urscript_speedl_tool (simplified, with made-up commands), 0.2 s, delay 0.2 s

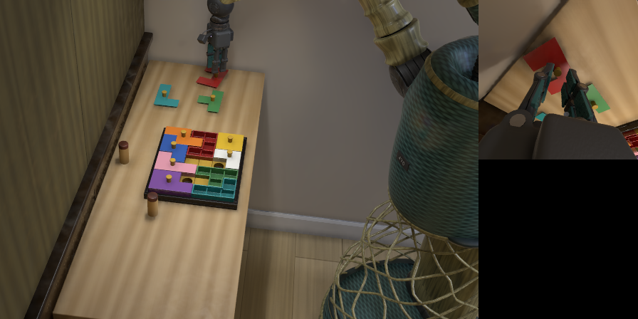R 10 1231 1918, -1 100 -1, 43 0 -90, 27. Camera 1291, 5 65 76, 100 -7 0

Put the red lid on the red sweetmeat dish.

speedl(in_tool([-0.001, -0.002, 0.047, 0.00, 0.00, 0.00]), a=5)
rq_move(195)
